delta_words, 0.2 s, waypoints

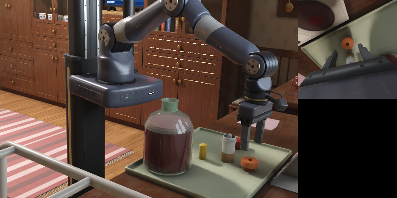R 303 399 1000, 0 100 1, -69 1 -72, 68. Base. Camera 490, 1 27 96, 100 -3 0

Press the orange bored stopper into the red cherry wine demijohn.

R down 18 near 1 tipaway 0 B500500500
